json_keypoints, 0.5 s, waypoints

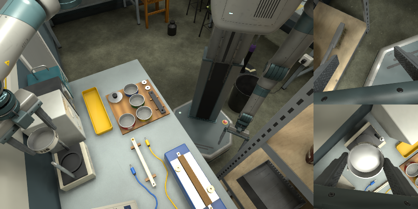R 694 -572 1153, 0 -4 -100, -99 14 0, 81. L 238 188 460, 46 -12 -88, -22 -97 1, 128. Base. Camera 827 -157 1667, -55 -16 -82, -26 97 -2
{"right": {"points": [694.6, -567.8, 1273.2, 744.4, -579.4, 1153.5, 644.5, -565.3, 1153.1]}, "left": {"points": [183.2, 202.2, 565.1, 221.7, 116.0, 460.5, 254.9, 260.2, 458.6]}, "base": [0.0, 0.0, 0.000]}

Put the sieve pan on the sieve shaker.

{"right": {"points": [696.5, -565.5, 1233.4, 741.0, -576.1, 1113.6, 651.6, -563.8, 1113.4]}, "left": {"points": [183.0, 203.5, 564.7, 221.7, 117.2, 460.2, 254.9, 261.4, 458.1]}, "base": [-0.1, -0.2, 0.000]}
